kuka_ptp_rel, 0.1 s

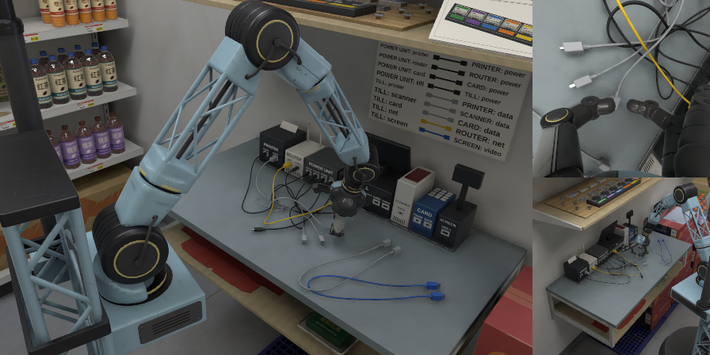R joints 5 32 2 113 36 38 -80, 686 58 40, 8 37 -93, 67 67 33, 17, tips 0 -21 157, 30 122 160, 0 19 160, -30 122 159. Torso joints 456. Base. Camera -126 -818 851, 47 73 -49, 85 -53 2

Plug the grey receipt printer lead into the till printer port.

PTP_REL {A1 0.05, A2 -0.13, A3 0.03, A4 0.14, A5 0.03, A6 0.02, A7 -0.05}
GRIP(16.9)
